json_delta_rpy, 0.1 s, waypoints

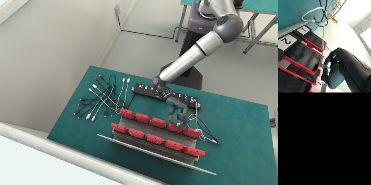R 772 -52 162, 99 11 -4, -11 99 2, 0, tips 14 36 105, 19 56 108, 7 45 63, -10 43 56, -22 42 51. Base. Camera 931 -154 754, -42 -18 -89, -29 95 -6

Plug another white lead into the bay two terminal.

{"arm": {"position": {"x": -1.3, "y": -1.9, "z": -3.6}, "rotation": {"roll": 1.5, "pitch": -1.8, "yaw": 1.5}, "thumb": {"thumb_x": 5.5, "thumb_y": 17.8, "thumb_z": -10.0}, "index": {"index_x": 4.0, "index_y": -17.4, "index_z": -11.5}, "middle": {"middle_x": 0.0, "middle_y": 0.0, "middle_z": -0.1}, "ring": {"ring_x": -0.1, "ring_y": 0.3, "ring_z": 0.0}, "little": {"little_x": 0.4, "little_y": 0.0, "little_z": 0.1}}, "base": {"forward": -0.2, "left": -0.4, "turn_left": 0.0}}
